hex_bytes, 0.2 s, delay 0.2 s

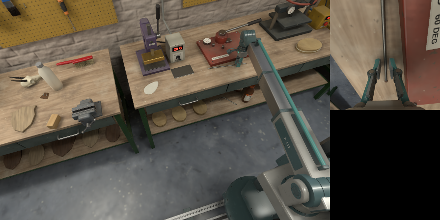R 466 976 1007, 0 100 0, -12 0 99, 20. Base. Camera 991, -5 84 54, 100 6 0

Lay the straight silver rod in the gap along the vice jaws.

800800800800800800FD6800800800
